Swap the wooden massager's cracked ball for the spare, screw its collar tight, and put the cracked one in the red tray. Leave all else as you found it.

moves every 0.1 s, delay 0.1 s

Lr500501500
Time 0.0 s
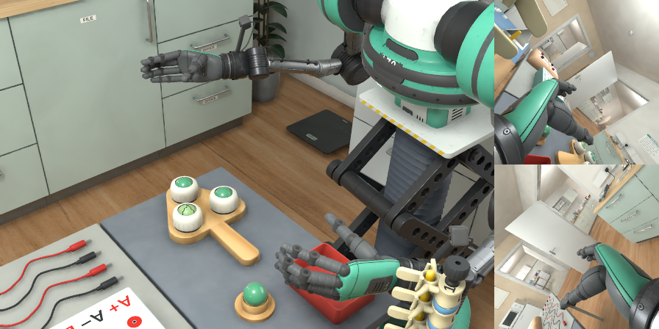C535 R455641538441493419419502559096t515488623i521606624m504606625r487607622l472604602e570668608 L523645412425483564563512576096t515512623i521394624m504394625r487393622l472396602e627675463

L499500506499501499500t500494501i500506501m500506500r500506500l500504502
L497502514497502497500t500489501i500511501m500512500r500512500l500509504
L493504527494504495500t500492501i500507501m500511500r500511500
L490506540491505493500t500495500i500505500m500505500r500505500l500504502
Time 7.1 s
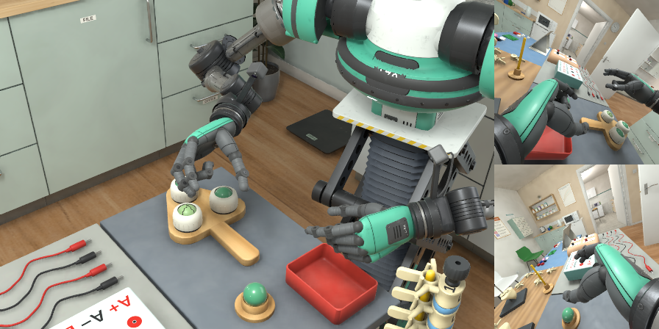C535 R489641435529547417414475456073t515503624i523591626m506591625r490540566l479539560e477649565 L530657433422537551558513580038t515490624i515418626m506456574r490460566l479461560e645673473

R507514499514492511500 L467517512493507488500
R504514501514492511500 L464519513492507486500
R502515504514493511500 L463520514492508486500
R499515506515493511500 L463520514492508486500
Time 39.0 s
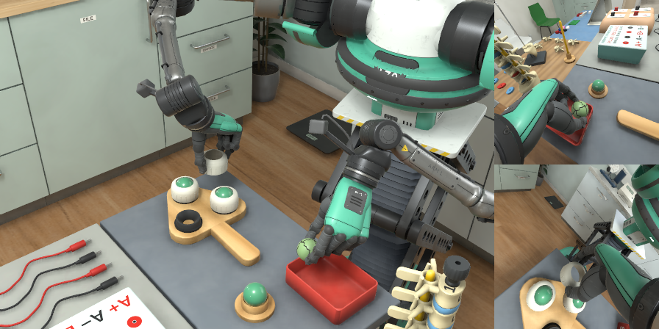C535 R483666492500600500559500581050t515512624i523577626m507578625r490543557l478542552e460598548 L530670429460591505504497600021t516479624i515430626m507455562r490457556l478459551e628663443

L516504491498492494500e503498497
L508502495
hold
Lt501479495
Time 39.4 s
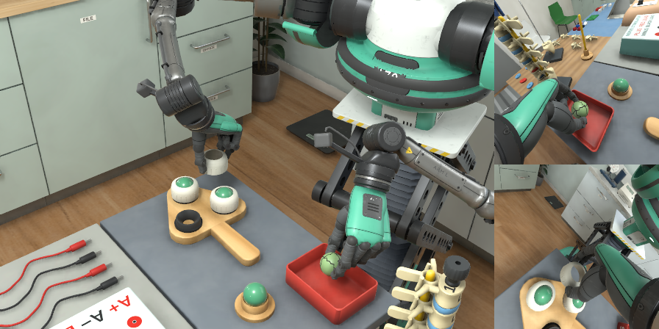C535 R483666492500600500559500581050t515512624i523577626m507578625r490543557l478542552e460598548 L536672425466594499495499600021t516479624i515430626m507455562r490457556l478459551e629663443

hold
L500501501
L500507500
L499514500
L499520500
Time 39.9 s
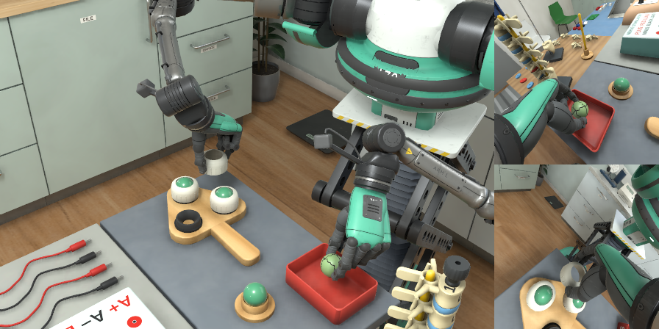C535 R483666492500600500559500581050t515512624i523577626m507578625r490543557l478542552e460598548 L536674425466594499495499600021t516479624i515430626m507455562r490457556l478459551e629663443

L499521500t500484497i502517496
L500516500t500495499i501506499
L500510500t500501500i500499500
Li500499500
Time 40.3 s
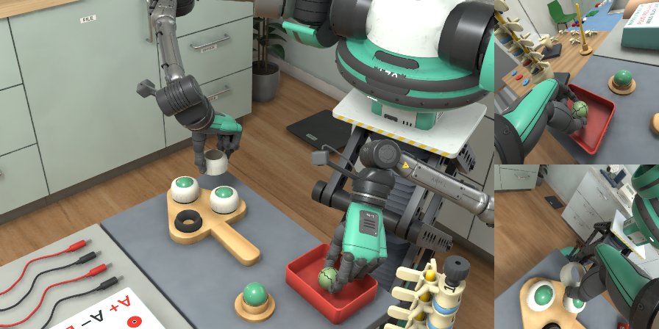C535 R483666492500600500559500581050t515512624i523577626m507578625r490543557l478542552e460598548 L536681425466594499495499600023t515480624i515429626m507455562r490457556l478459551e632664445

L500502500t500501500i500498500
L500501500t500502500i500498500
Lt500505500i500494500m500501502r500501501l500501501
Lt500506500i500493500m500501506r500500503l501502503
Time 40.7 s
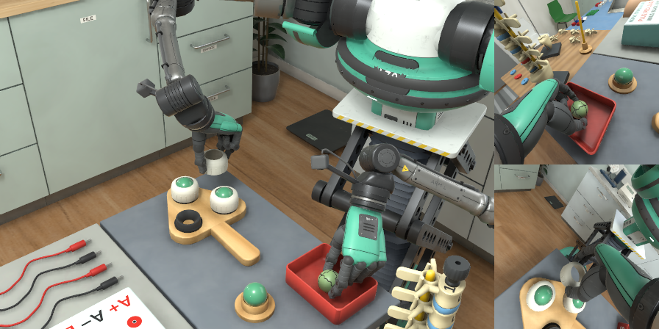C535 R483666492500600500559500581050t515512624i523577626m507578625r490543557l478542552e460598548 L536683425466594499495499600026t515482624i515426626m507455562r490457556l478459551e632664446

Lt500503500i500496500m500500507r500501504l501502505
Lm500500506r500503505
Lm500500505r500502504
L500495500m499501504r500502503l500500502
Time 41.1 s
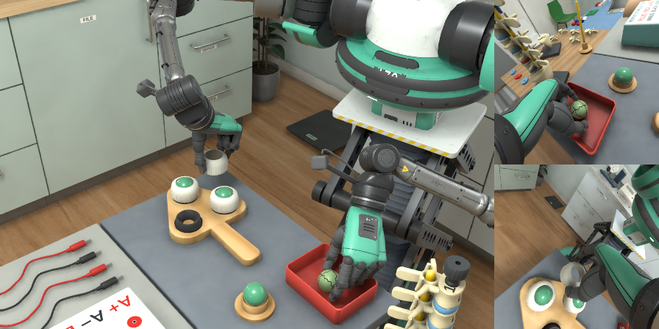C535 R483666492500600500559500581050t515512624i523577626m507578625r490543557l478542552e460598548 L536683425466594499495499600033t515486624i515421626m507456570r490460562l479461556e632664446

L500486500r500500502
L497478498500502502500t500504500i501496500m500500502r500500502l500500502
L491475494501505506500r500500502e497494491
L484479491501508511500r500500502l501500502
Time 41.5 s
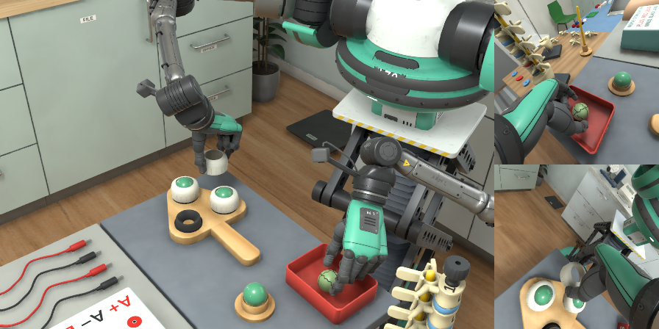C535 R483666492500600500559500581050t515512624i523577626m507578625r490543557l478542552e460598548 L535677425464593500497499600035t515488625i515419626m506457574r490460565l478461558e630663444

L480488488502510513500
L478497487503511515500
L478499486503512516500
L478500486502512516500
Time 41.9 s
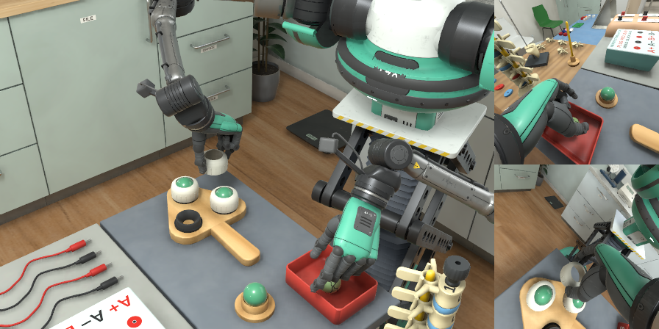C535 R483666492500600500559500581050t515512624i523577626m507578625r490543557l478542552e460598548 L526672420448585509512497599038t515490624i516417626m506456574r490460566l479461559e634662443

L478500486502512515500
L477500487503511515500
L478500487503511515500e503496496
L482500488502509513500
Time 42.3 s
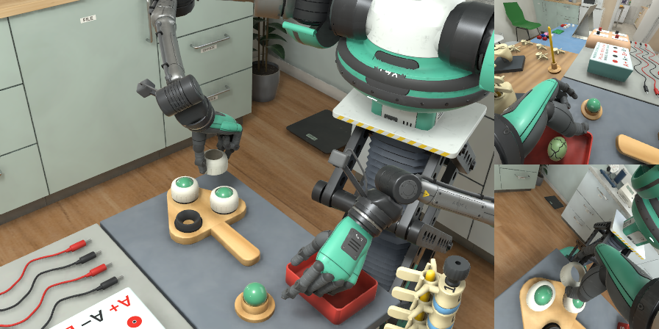C535 R483666492500600500559500581050t515512624i523577626m507578625r490543557l478542552e460598548 L516671416434572521529497596038t515490624i516417626m506456574r490460566l479461560e635661442

L488500491501506509500
L493500495501503506500
hold
L499500500500501501500
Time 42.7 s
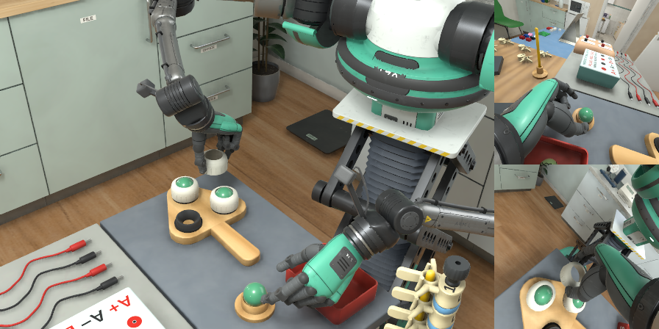C535 R483666492500600500559500581050t515512624i523577626m507578625r490543557l478542552e460598548 L511671413429564528536500593038t515490624i516417626m506456574r490460566l479461560e635660441

hold
hold
hold
L496505502
L491511505t500497500i500501500
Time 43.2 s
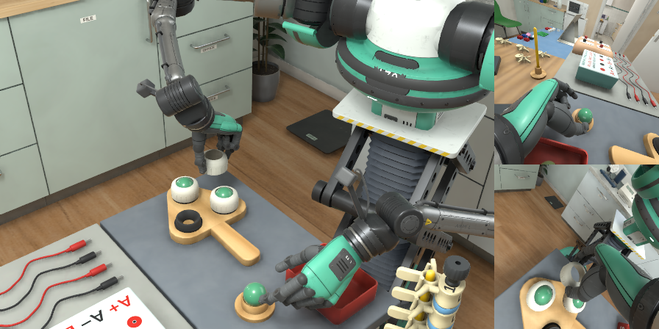C535 R483666492500600500559500581050t515512624i523577626m507578625r490543557l478542552e460598548 L511671413429564529537500593038t515490624i516417626m506456574r490460566l479461560e635661441

L487518508t500491500i500507500
L486520508t500488500i500511500
L488519506t500489500i499511500
L491515504t500490500
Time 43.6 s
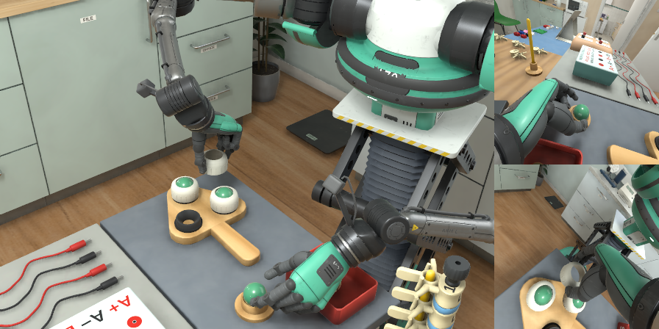C535 R483666492500600500559500581050t515512624i523577626m507578625r490543557l478542552e460598548 L505678415429564529537500593024t515480625i515426626m506456574r490460566l479461560e630664444

L496509502t500497500i500504500
Lt500495499i501510498m500500499r500500499
Lt500488497i502518496m500500497r500500497l500500498
Lt500481494i503523493
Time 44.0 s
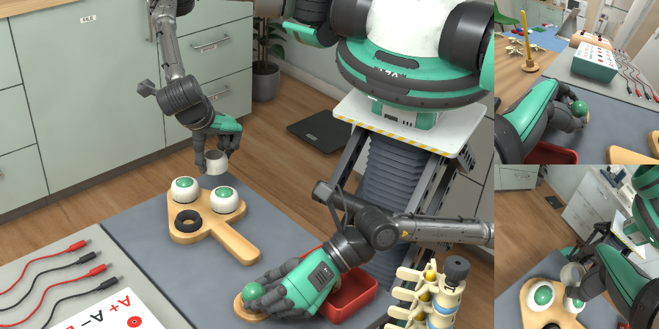C535 R483666492500600500559500581050t515512624i523577626m507578625r490543557l478542552e460598548 L504681416428564529537500593021t516478625i515428626m507456572r490460564l479461558e629664445

Li503522494m500500497r500500497l501500497
Lt500479495i503523494m500500497r500500497
Lt500478495m500500497r500500497l501499497
L500500501m500500497r500500497
L500496501
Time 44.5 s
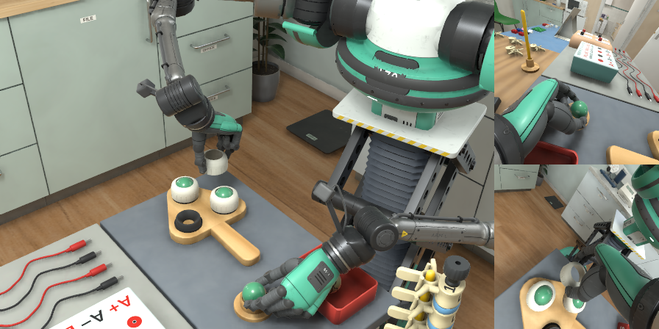C535 R483666492500600500559500581050t515512624i523577626m507578625r490543557l478542552e460598548 L504681416428564529537500593020t516478624i515429626m507456569r490460561l479460555e629665445

L500489501t500479495m500500497r500499497l500500498
L500481500t501482496i502519495m500500497l500500498
L501476500t501488498i501513497m500500497l500500498
L501478500t501490498i501511498m500499498r500499498l500499499e499494492
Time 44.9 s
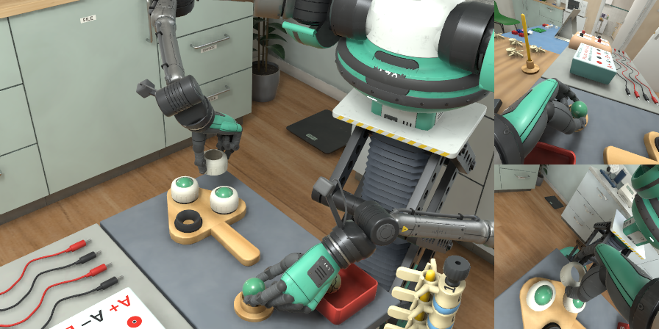C535 R483666492500600500559500581050t515512624i523577626m507578625r490543557l478542552e460598548 L504676416429564529537500593021t514478625i515429626m507456565r490460558l479460552e629664444

L501484499t502488498i502512498m500499498l500499499e499495493
L500491499t502485497i502514497r499499499l500499499e499497496
Lt502483496i502516496r499498499l500499499e499499499
Lt502481495i502518495
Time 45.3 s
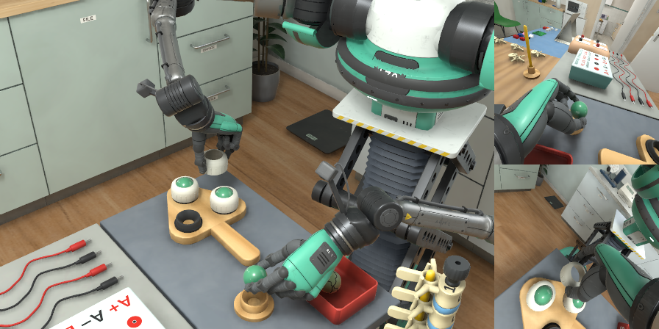C535 R483666492500600500559500581050t515512624i523577626m507578625r490543557l478542552e460598548 L504671416429564529537500593022t515479625i515429626m507455563r490459556l478459551e628662442

Lt502480495i503520494
L500500502t502478494i503522493
L496500506500502501500i503522494
L491499513501505501500
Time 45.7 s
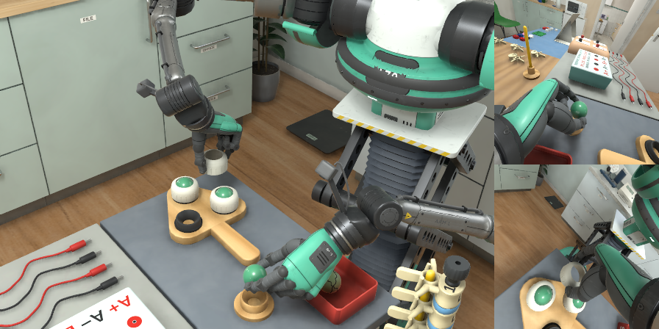C535 R483666492500600500559500581050t515512624i523577626m507578625r490543557l478542552e460598548 L504671416429564529537500593021t515478624i515430625m507455563r490457556l478458551e628662442

L483498523501509501500
L478498531501511502500
L473497537502513503500
L472497539503515503500e478497496
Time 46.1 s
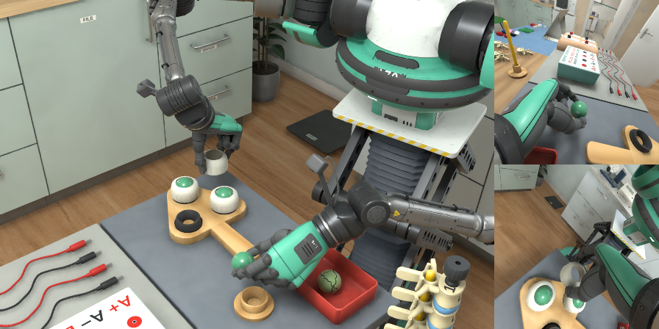C535 R483666492500600500559500581050t515512624i523577626m507578625r490543557l478542552e460598548 L496670427431562539549500587021t515478624i515429626m507455563r490457556l478458551e622663442

L471497540502516503500e476495495
L471497539502515503500e474495496
L471497540502515503500
L471497540502515502500
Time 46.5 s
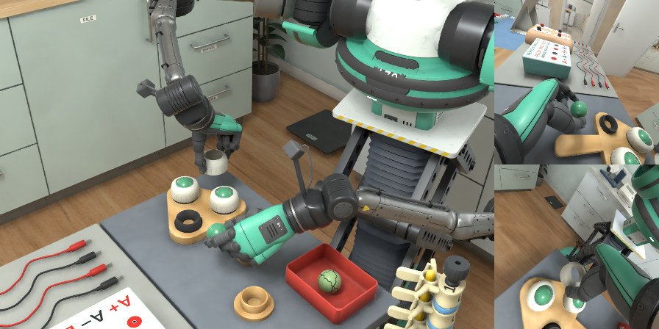C535 R483666492500600500559500581050t515512624i523577626m507578625r490543557l478542552e460598548 L484669444439558555566499575021t515478624i515429626m507455563r490457556l478458551e612661441

L472497538502514502500
L475497533502513502500
L482498525501510502500
L489499516501506502500
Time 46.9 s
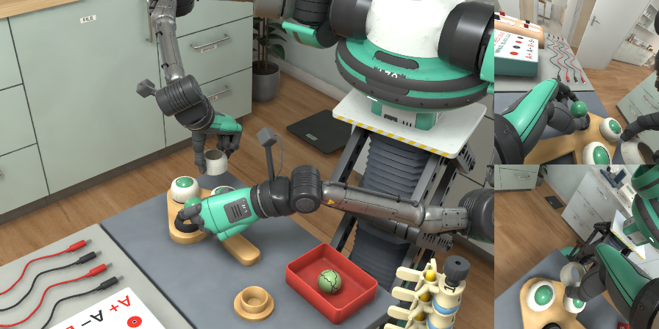C535 R482666492500600500559500581050t515512624i523577626m507578625r490543557l478542552e460598548 L474668459450554567580499560021t515478624i515429626m507455563r490457556l478458551e601658442

L495500508
L498499504500501500500
hold
L500499500500500500500
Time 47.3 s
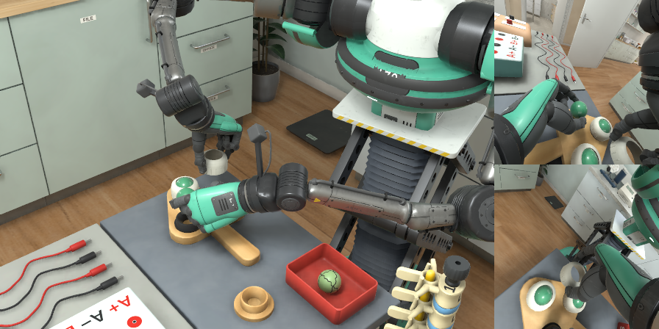C535 R483666492500600500559500581050t515512624i523577626m507578625r490543557l478542552e460598548 L472668462452554569582500557021t515478624i515429626m507455563r490457556l478458551e599658442

L500500499
hold
L500501500
L501506500
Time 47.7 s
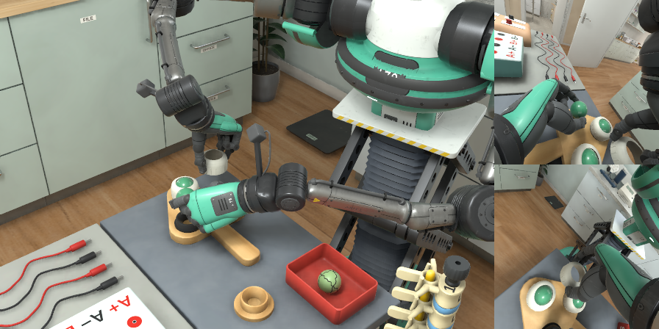C535 R483666492500600500559500581050t515512624i523577626m507578625r490543557l478542552e460598548 L472668462452553569582500557021t515478624i515429626m507455563r490457556l478458551e599658442

L502514500
L502519499
L501519499t502484497i502517496
L500514500t501495499i501506499
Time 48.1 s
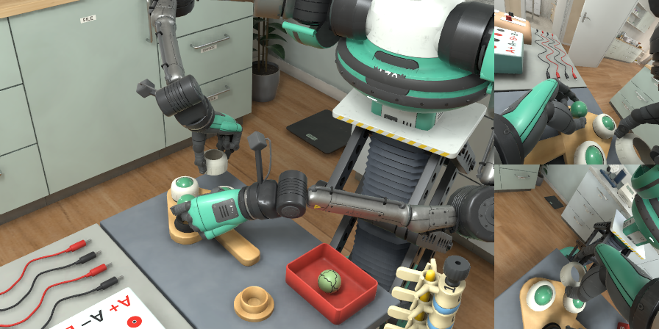C535 R483666492500600500559500581050t515512624i523577626m507578625r490543557l478542552e460598548 L472674462452553569582500557021t515478624i515429626m507455563r490457556l478458551e600660444

L500509501t500501500i500499500
L500505500t500501500
L501502500t500501500i500498500
Lt500502500i500498500
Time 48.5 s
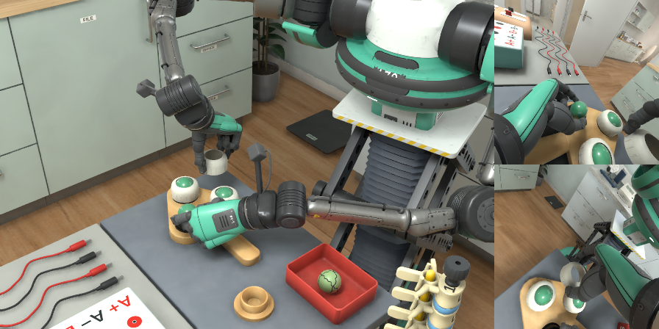C535 R483666492500600500559500581050t515512624i523577626m507578625r490543557l478542552e460598548 L472678462452553569582500557024t515481625i515427626m507455563r490457556l478458551e600660444

Lt500505500i500494500m500500502r500501501l500501501
L500500500t500508500i500492500m500501506r500501502
Lt500505500m500502507r500502506l501502505
Lm500501507r500501505l501501504
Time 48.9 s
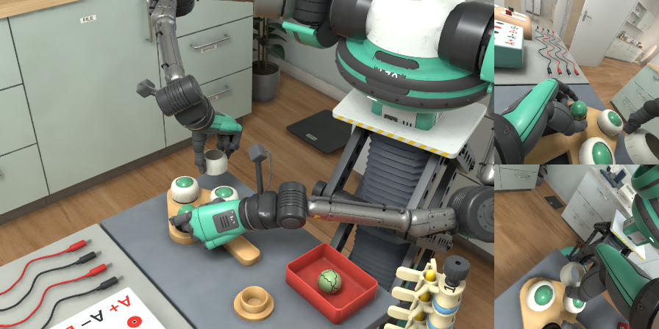C535 R483666492500600500559500581050t515512624i523577626m507578625r490543557l478542552e460598548 L472678462452553569582500557033t514487625i515420626m507456567r490458557l478459552e600660444

Lm500500505l501502504
R500499499 L501498500t501502500i501498500m500499504r500500502l501501503
R498499494 L503491497r500500502
R495500487 L506484492i500499500r500500502l500500502e505494491
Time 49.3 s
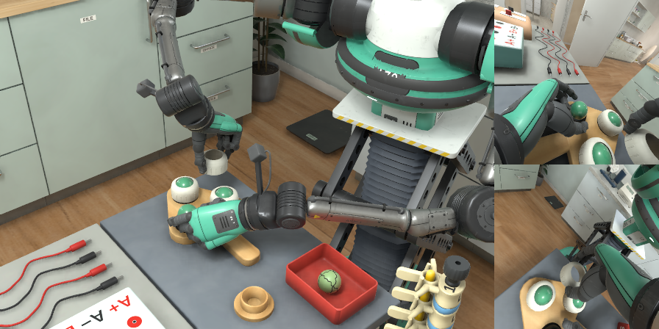C535 R482666492500600500559500581050t515512624i523577626m507578625r490543557l478542552e460598547 L472677462452553569582500557036t515488625i515417626m507456573r490459563l479461557e600660444

R491500477 L513478484496498502500t500501500r500500502
R488500469 L520477479492495503500r500500502l500500501
R487500465 L525483476488493505500l500500501
R486499464 L527491477486492506500r500500501
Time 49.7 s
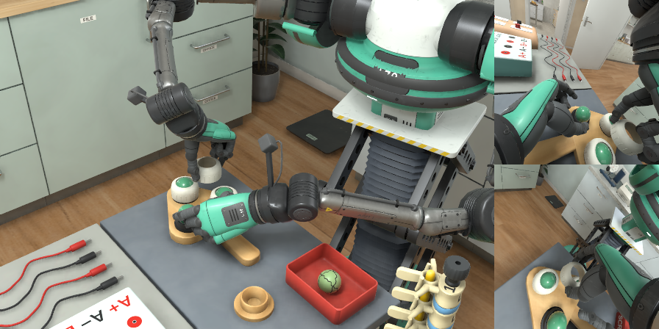C535 R478666482501600501559499581050t515512624i523577626m507578625r490543557l478542552e461599536 L478669455447557563579507561038t515489625i515417626m507456574r490459565l479461559e608659440

R486499465 L527496477484491506500
R487499468e510501469 L526497478484491506500
R490500476e509499476 L525496479485491506500
R493500484 L523497481487492506500
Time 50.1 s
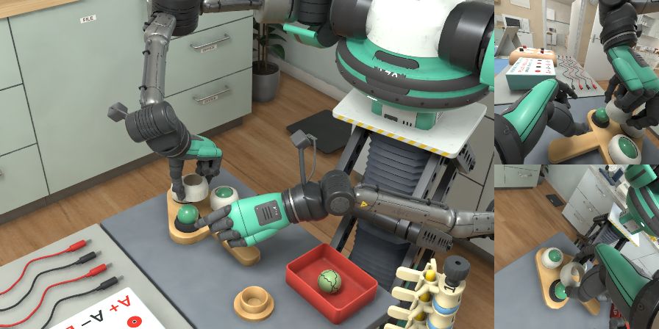C535 R473666468501600501559499581050t515512624i523577626m507578625r490543557l478542552e465600524 L488667444435564542570527566038t515490625i515417626m507456574r490459566l478461559e621663443

R496500491 L517498486490494505500
R498500496 L511499491493496503500
L506499495
hold
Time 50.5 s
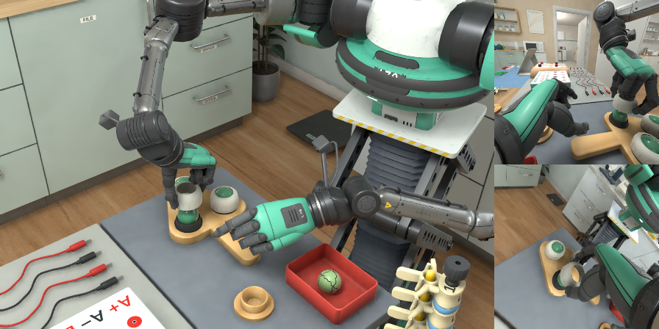C535 R471666465500600500559500581050t515512624i523577626m507578625r490543557l478542552e466600521 L495666439429564528562540567038t515490625i515417626m507456574r490459566l478461559e627665446

L501500499499500500500
L500500500
hold
hold
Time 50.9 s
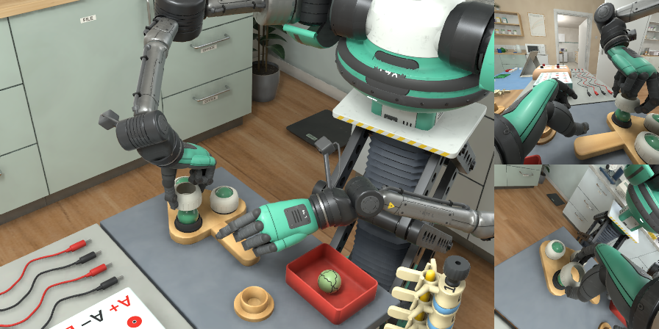C535 R471666465500600500559500581050t515512624i523577626m507578625r490543557l478542552e466600521 L495667438429565527562541567038t515490625i515417626m507456574r490459566l478461559e628665446

R500505500
R500511500 L500501500
R501516500 L500508500
R501517499 L500517500
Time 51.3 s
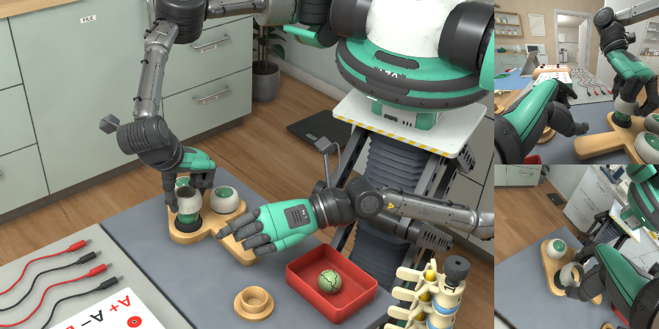C535 R471670465500600500559500581050t515512624i523577626m507578625r490543557l478542552e466602521 L495668438429565527562541567038t515490625i515417626m507456574r490459566l478461559e628665446

R500516500 L500523500
R500513500 L501525500
R500510500 L501521500
R501508500 L500517500
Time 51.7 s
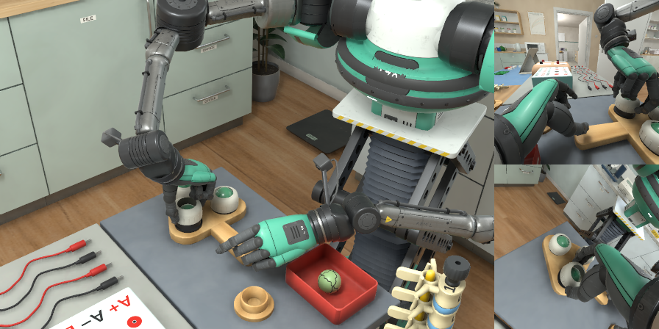C535 R471676465500600500559500581050t515512624i523577626m507578625r490543557l478542552e467605520 L495677438429565527563540567038t515490625i515417626m507456574r490459566l478461559e629667449

L500513500
R500502500 L500514501
L500512500t495504500
L499510500t492507500
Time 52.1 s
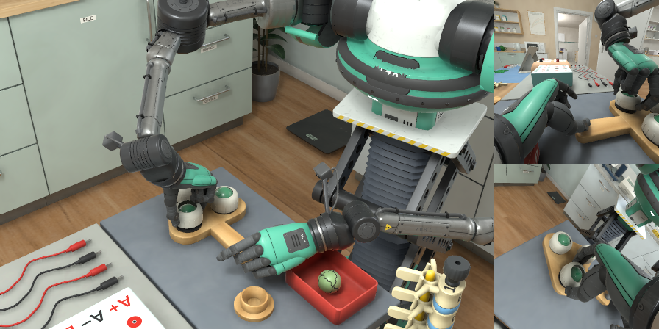C535 R471677465500600500559500581050t515512624i523577626m507577625r490543557l478542552e467605519 L495680438428564528562541567031t523483624i515417626m507456574r490459566l478461559e629667449

Lt489510500
Lt487512500
Lt486513500
Lt484514500
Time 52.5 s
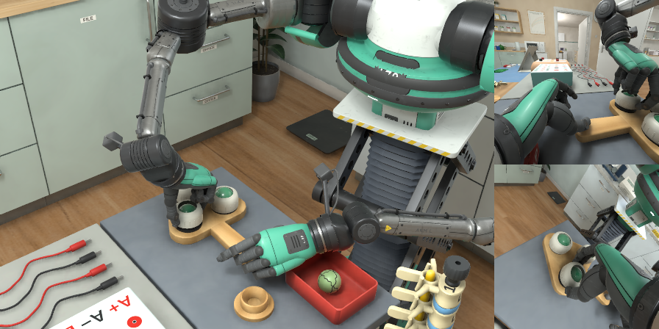C535 R471677465500600500559500581050t515512624i523577626m507577625r490543557l478542552e467605519 L495680438428564528562540567032t522483624i515417626m507456574r490459566l478461559e629667449

Lt483515499
R500501500500506500500e499498503 Lt482516499
R500502500500514500500 Lt481517498
R499502499499523500500 Lt480518498
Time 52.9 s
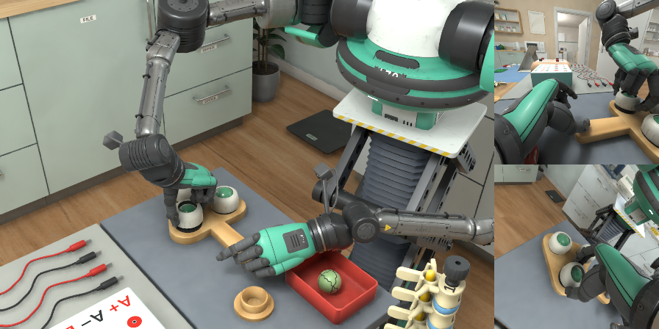C535 R471677465500600500566500575050t515512624i523577626m507577625r490543557l478542552e467605520 L495679438428563528562540567033t520485624i515417626m507456574r490459566l478461559e629667449

R499502499499530500500 Lt479518497
R499502499500541500500t501509500i500498499m499496499e490501526 Lt478519497
R499502499500551500500t502509500l501499501 Lt478519497
R498502499500557500500e487498545 Lt478520496
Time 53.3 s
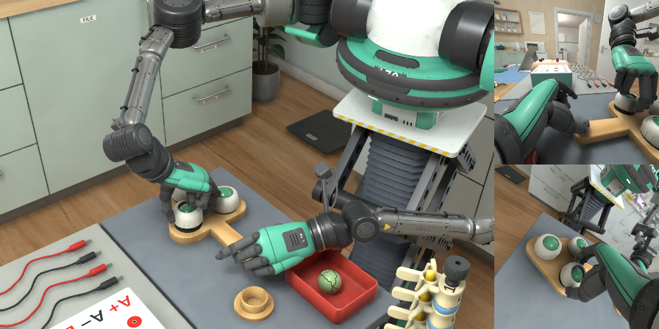C535 R471677464499600500595501531050t514512624i524577625m506577625r490543557l478541552e463606530 L495679438428563528562541567034t519486624i515417626m507456574r490459566l478461559e628667449

R498502499499558500500t502511499i500496500m499494499l501500500 Lt477520496
R498502499499558500500t502512499i500495500m500493499e493496554 Lt477520495
R498502499499558500500r500500499l500501499 Lt477519495
R498502500500558499500t501511499 Lt476519495
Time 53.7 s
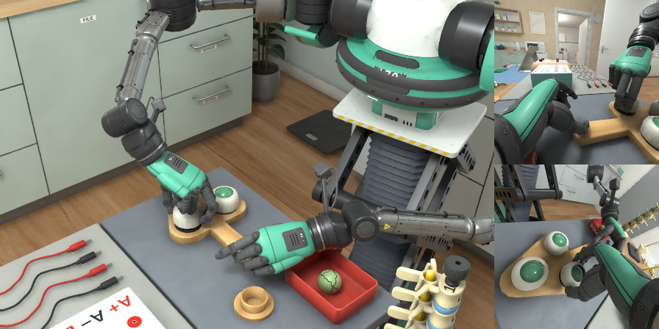C535 R471677464499600500588501453050t515513624i524578625m506578625r490543557l479541552e460604550 L495679438428563528562541567035t517487624i515417626m507456574r490459566l478461559e628667450

R497502500500556500500t501510499m500494499e502492543 Lt477518495
R497502500499549500500t501509499 Lt477518494
R498502500499542500500t501508500i499495499r499501499 Lt477517494
R498502500500538500500 Lt477515495
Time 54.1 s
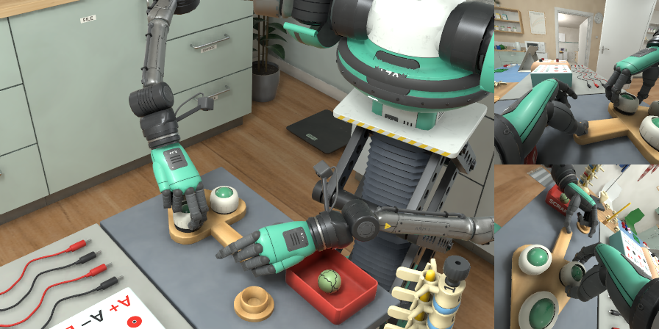C535 R471678464500600500538500407050t515514624i524578625m506579625r490543556l478542551e461602564 L495679439428563529562540567035t516487623i515417626m507456574r490459566l478461559e628668450

R498502500500536500500t501507500 Lt478512495
R498502500500536500500t501508500m499492499 Lt483511496
R498502500500536500500 Lt485512497
R498502500500539500500t500509499 Lt484512497
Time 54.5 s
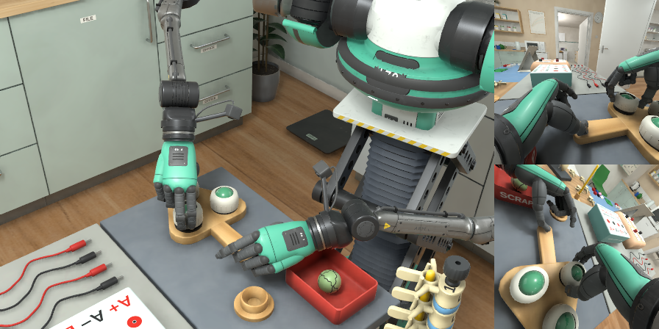C535 R471678464500600500489500401050t516514625i524578625m506579625r489543556l478542551e461601567 L495679439428563529562540567035t517486622i515417626m507456574r490459566l478461559e628668450

R498502500500544500500 Lt484513498
R497501500499548501500e496500478 Lt486513498
R497501499500553501500t500508499
R498501499500556501500 Lt487513498
